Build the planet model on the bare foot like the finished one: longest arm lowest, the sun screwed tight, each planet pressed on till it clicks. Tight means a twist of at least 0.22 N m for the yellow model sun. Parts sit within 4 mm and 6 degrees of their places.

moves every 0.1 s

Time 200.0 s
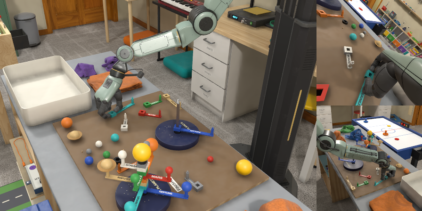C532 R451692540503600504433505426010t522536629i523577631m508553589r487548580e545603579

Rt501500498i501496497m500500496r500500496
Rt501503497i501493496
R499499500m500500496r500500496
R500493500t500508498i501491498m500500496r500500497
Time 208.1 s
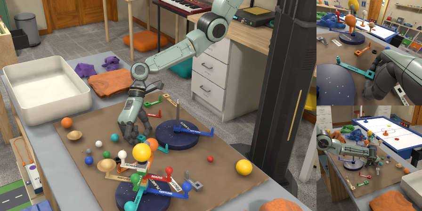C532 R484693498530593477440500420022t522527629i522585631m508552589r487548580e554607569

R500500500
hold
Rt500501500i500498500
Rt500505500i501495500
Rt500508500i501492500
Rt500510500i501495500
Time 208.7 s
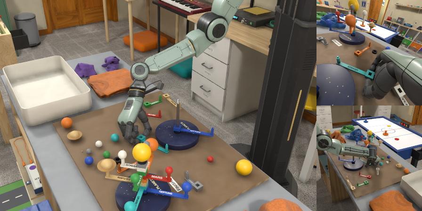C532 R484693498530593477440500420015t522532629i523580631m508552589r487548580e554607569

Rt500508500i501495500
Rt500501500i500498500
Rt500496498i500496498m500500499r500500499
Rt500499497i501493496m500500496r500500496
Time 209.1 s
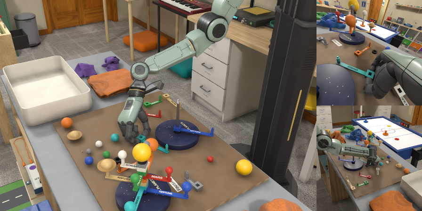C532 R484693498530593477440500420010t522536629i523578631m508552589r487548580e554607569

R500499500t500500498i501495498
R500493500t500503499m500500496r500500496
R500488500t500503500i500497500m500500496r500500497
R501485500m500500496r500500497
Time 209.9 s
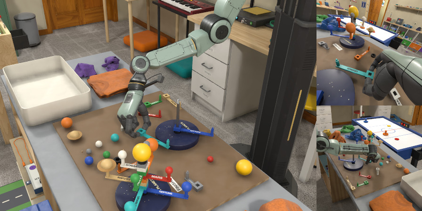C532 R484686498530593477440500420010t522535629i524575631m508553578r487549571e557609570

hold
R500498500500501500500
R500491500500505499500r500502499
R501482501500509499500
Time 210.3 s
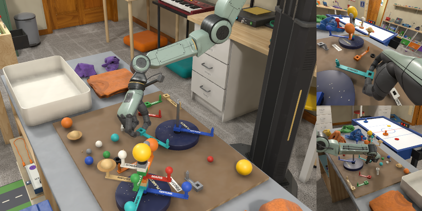C532 R484684498530593476437500422010t522535629i524575631m508554577r487550569e558610571

R501472501499513500500t500503499r500501499
R501467501499517499500t501504498i501494497
R502465501499519499500t501505498i501493497
R504463501499520499500t501506497i501492496
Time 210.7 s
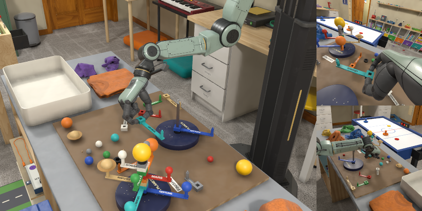C532 R484670498523592469420500440010t523535629i524575631m508554577r487551568e570615575

R506461501499521499500t500507497i501491496m500501499
R514464503498522499500
R525469504498523499500i502490496
R533475505499523500500
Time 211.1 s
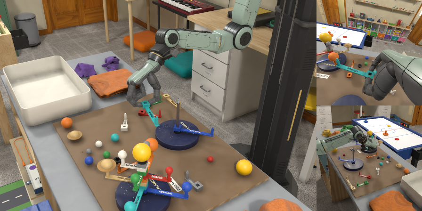C532 R490654499512591460404500471010t523535628i524575631m508555576r487551568e584619579

R539481505499523500500
R541487506499523499500
R541494506499521499500
R540499506499520499500
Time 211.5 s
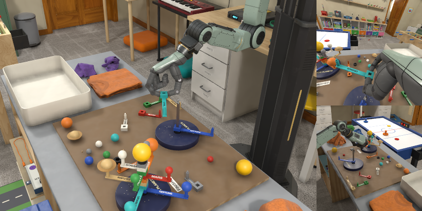C532 R507647502497590457400499506010t523535628i524575631m508555576r487551568e599621587

R533503504499517500500
R524506503499512500500
R513506501500507499500
R504503500
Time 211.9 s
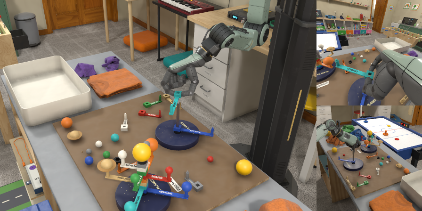C532 R518649503487589456404499526010t523535628i524575631m508555576r487551568e603621592

Rt500506497i501491495
Rt500503499i501494497
Rt500501499i501495498
R501505500500499500500
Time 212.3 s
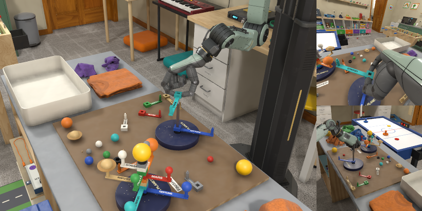C532 R518649503488589457404500526011t523535629i524575631m508555576r487551568e603621592

R501510500500499501500
R500513500t500502499
R500513500
R500514500
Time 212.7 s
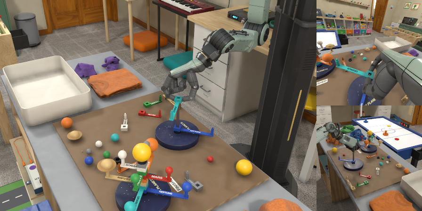C532 R518654503488589457403499525011t523535629i524575631m508555576r487551568e604621593

R500515500
R500521500
R500528500
R500532500
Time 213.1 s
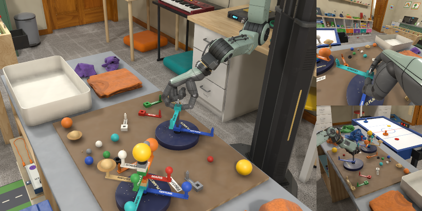C532 R518664503488589457403499525011t523535629i524575631m508555576r487551568e605621594

R500533500t500503498i501494497
R500531501
R500529500
R500521500t500504498i501493496
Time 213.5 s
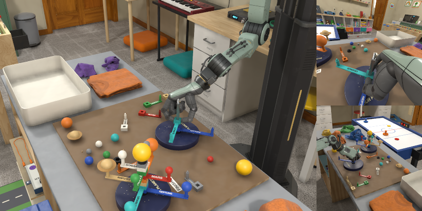C532 R518678503488589457403499525011t523535629i524575631m508555576r487551568e605621594

R500513500t500505498i501492496
R500506500
Rt500502499i501495498
hold
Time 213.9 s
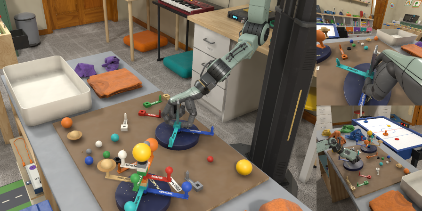C532 R518682503488589457403499525011t523535629i524575631m508555576r487551568e604621594

hold
Rt500501500i500497499
Rt500501500i500499500
Rt500499500i500501500
hold
R500501500t500499500
Rt500498500i500501500
Rt500495501i499504500
Rt500491501i499510499m500499506r500498505
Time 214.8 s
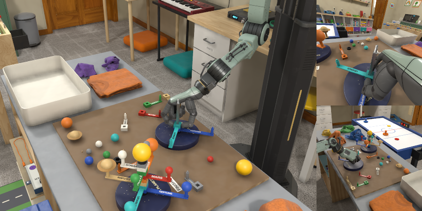C532 R518682503488589457403499526014t523532629i523577631m508555576r487551568e604621594

Rt499495499i499507499m500499507r500499506
Rt499499499m500500507r500499506
R500496502m500500507r500499506
R501487505m500499506r500499505
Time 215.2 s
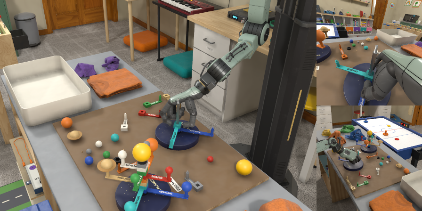C532 R518681504488589457403499526023t522527629i522585630m508554585r487549575e605621594

R501482510501497500500m500499505r500499504
R499485517503490500500
R497489521504485500500
R496493520505484500500r500500501
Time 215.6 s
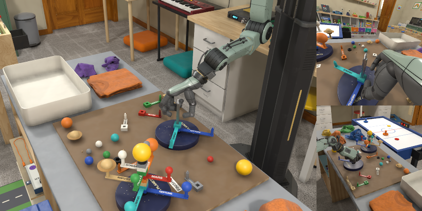C532 R518675510493591459401498512022t522527629i522585630m508553589r487548579e609621598

R495497517505483500500
R494500516505483500500
R494500516505483501500
R495500516505483502500
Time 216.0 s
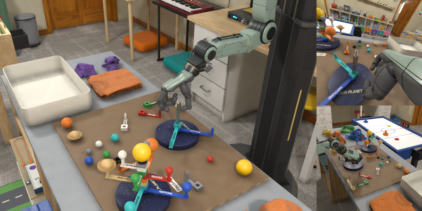C532 R516674518503594466401498486022t522527629i522585630m508553590r487548580e612620598

R495500517505482502500
R495500517505482502500
R494500518505481502500
R494501518506480503500
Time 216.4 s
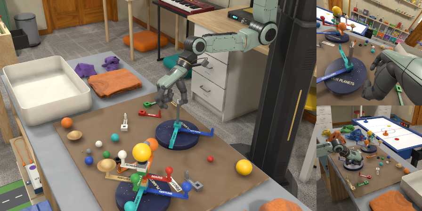C532 R514674526509596474409497459022t522527629i522585630m508553590r487548580e612621595

R494501519506479503500
R495501520505478504500
R495500522505477505500
R494500523506475505500
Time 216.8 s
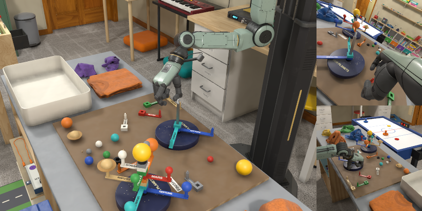C532 R511674536509598485428496430022t522527629i522585630m508553590r487548580e607621591

R493502524505474505500
R493503525504473506500
R494503526504473507500
R495504526504473507500
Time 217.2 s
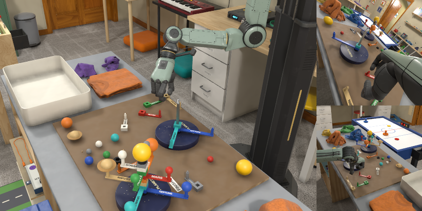C532 R508675547503600494463495407022t522527629i522585630m508553590r487548580e598621589

R495506525503472507500
R494508525501472508500
R494509526501473508500
R495510526500473507500
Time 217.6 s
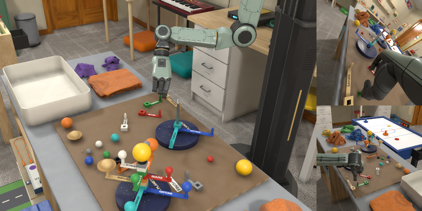C532 R505679559493600494505495400022t522527629i522585630m508553590r487548580e589620590

R495511525499473507500
R494511524499473507500
R495510521499476506500
R496508516499483504500
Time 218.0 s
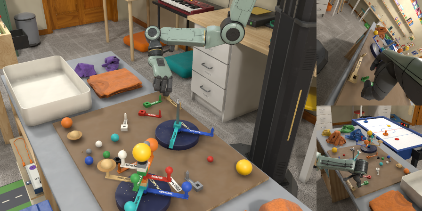C532 R503683569485598486544494410022t522527629i522585630m508553590r487548580e578618592

R498505510500490502500
R500502504
R499500501501499500500
hold
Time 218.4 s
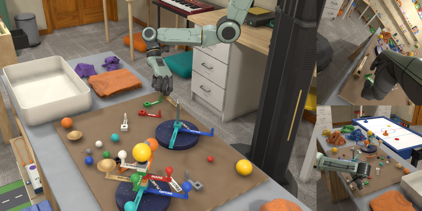C532 R502684571485598485552495415022t522527629i522585630m508553590r487548580e574617593

hold
R505505502500500500500
R510509505
R512511507
